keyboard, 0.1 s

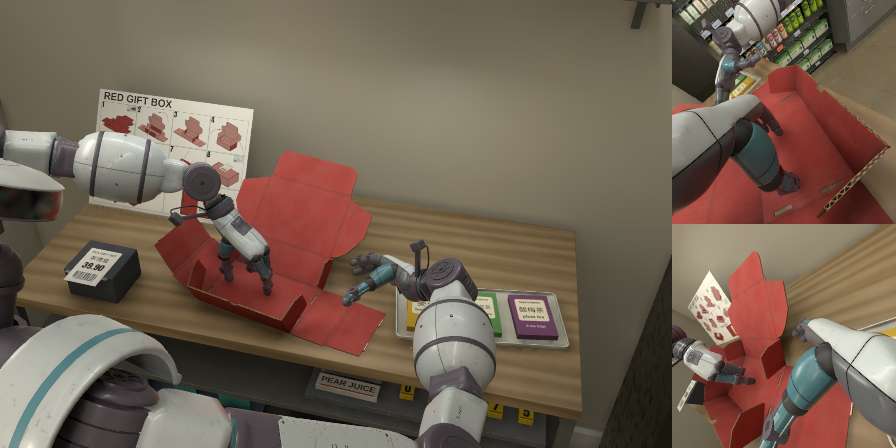R 39 990 1145, -93 36 -3, 10 31 94, 119, tips 23 -44 134, 30 159 132, 6 159 133. L -178 1035 1200, 1 100 0, -89 1 45, 52, tips 21 -8 153, 22 -108 155, 9 -54 93. Base. Camera 1057, 1 59 81, 100 -2 0

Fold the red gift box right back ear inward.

R> a8 r2 w7 k2 q1 j2
